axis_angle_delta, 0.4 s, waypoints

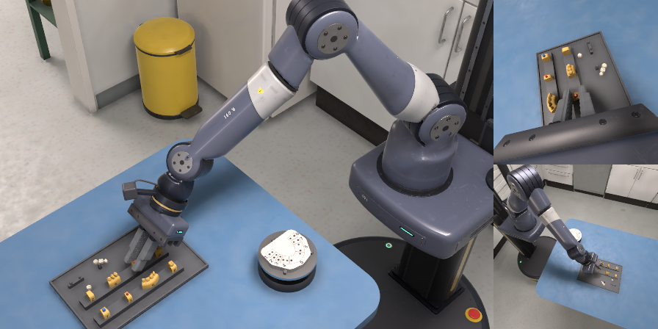R 668 -167 37, 65 3 -76, 3 -100 -1, 15. Base. Camera 985 540 1061, -45 -54 -72, -77 64 0

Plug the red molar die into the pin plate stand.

position: -0.3 0.2 3.3; rotation: -0.01 -0.48 -0.88 1.7; gripper: 1.0
base: 0.0 0.0 0.0
